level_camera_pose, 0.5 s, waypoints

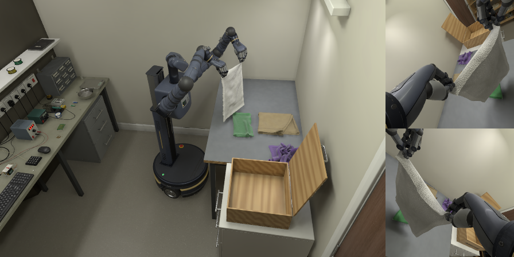R 137 1066 1737, 16 98 -13, 95 -19 -24, 0, tips 14 47 123, 20 62 125, 3 61 125, -13 56 122, -28 58 109. L 286 1065 1922, 17 98 -13, -44 19 88, 0, tips 16 -53 119, 22 -55 126, 4 -54 126, -13 -47 122, -27 -49 110. Base. Camera 1517, -4 67 74, 100 7 0
R534766684516598487595481476000t500500500i500500500m500500500r500500500l500500500 L571766730517598487456519588000t500500500i500500500m500500500r500500500l500500500 B500500500

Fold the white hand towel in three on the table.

R534766685516598487595481476000t506533479i499480492m501489495 L571766731517598487456519588000t503478487i498522490m501513494 B501500655
